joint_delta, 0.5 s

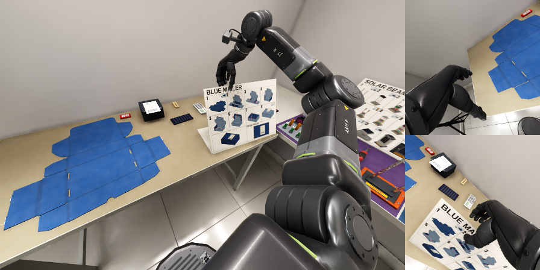R joints 127 74 -97 80 -91 88 -169, 482 -513 1073, -18 2 -98, 98 -10 -18, 44, tips 15 17 124, 21 77 125, 4 77 125, -12 77 122, -28 79 110. L joints 66 54 -24 109 59 -103 30, 505 332 1029, 0 0 -100, -100 0 0, 96, tips 15 12 123, 21 -106 124, 4 -106 125, -13 -107 122, -28 -104 102. Torso joints 227. Base. Head -40 39. Camera 110 -56 1318, 53 -49 -69, -63 -77 7

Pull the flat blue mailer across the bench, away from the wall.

R539412480516515519607515t500494500i500507500m500507500r500507500l500506499 L503500500500501498500500 T499 B500500500
